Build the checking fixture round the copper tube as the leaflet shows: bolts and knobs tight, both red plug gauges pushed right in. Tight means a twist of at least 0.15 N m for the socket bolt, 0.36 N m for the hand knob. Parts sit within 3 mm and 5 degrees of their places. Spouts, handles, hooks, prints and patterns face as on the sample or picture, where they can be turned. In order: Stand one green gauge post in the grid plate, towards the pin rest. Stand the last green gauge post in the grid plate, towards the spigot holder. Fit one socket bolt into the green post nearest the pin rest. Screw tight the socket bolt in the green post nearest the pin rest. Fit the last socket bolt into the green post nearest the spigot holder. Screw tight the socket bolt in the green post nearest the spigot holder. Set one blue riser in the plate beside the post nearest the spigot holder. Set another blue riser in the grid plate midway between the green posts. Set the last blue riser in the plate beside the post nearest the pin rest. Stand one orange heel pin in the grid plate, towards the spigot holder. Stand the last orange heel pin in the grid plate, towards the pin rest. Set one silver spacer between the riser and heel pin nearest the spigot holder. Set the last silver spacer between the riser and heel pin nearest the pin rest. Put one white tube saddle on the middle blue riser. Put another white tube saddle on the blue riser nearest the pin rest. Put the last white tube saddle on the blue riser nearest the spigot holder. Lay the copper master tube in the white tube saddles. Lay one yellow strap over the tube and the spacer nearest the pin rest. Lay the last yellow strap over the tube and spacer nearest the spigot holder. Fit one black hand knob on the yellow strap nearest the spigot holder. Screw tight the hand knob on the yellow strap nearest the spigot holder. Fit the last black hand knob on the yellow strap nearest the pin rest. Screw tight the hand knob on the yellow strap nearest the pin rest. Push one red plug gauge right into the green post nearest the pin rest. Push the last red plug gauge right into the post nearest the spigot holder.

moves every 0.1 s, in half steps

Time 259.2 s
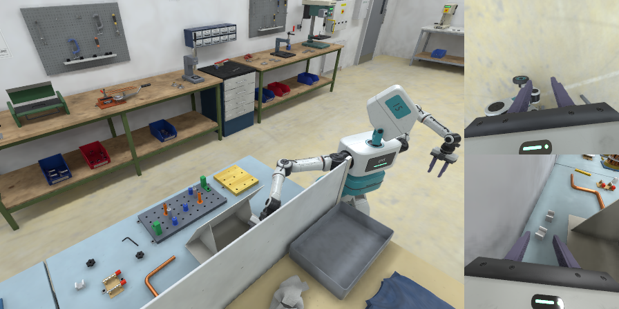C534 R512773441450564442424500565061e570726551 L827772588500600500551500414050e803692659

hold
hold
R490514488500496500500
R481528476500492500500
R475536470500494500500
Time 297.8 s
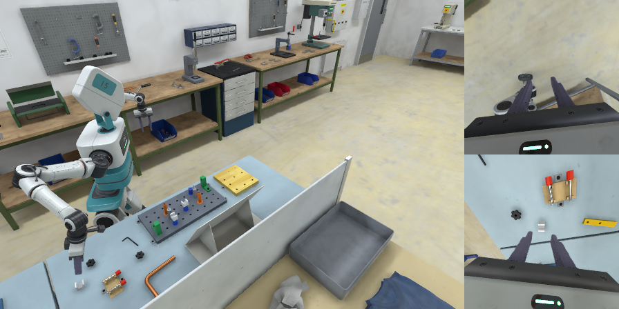C534 R331755414472596492530500405050e288662458 L331743700500600500594500534050e257662690

R474604482494518514500e552516464
R487592491498510507500
R495574497499504502500
R498542501
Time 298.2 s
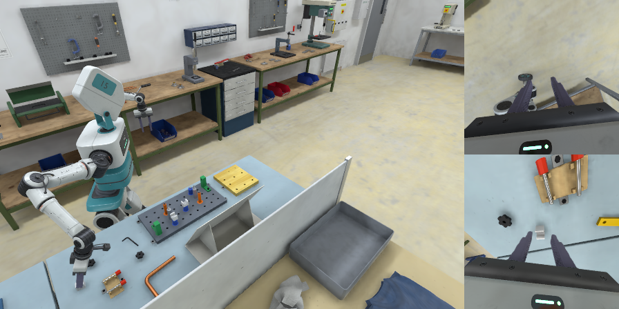C534 R328772413467594492524500403050e298667451 L331743700500600500594500534050e257662690

R501514502
R501500502500500500500
hold
hold
R496500501500488500500
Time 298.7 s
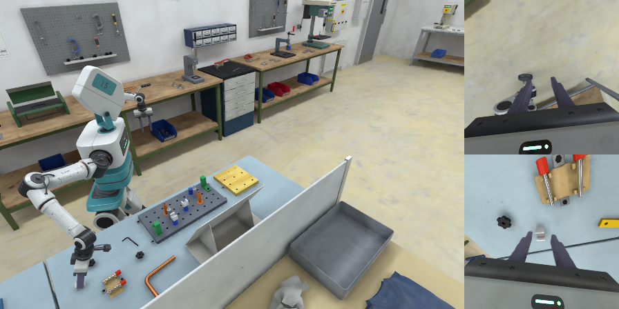C534 R328774413467594492524500403050e298667451 L331743700500600500594500534050e257662690

R492502502500476500500
R486514502500474500500
R484526501500478500500
R484534496500486500500e493512498
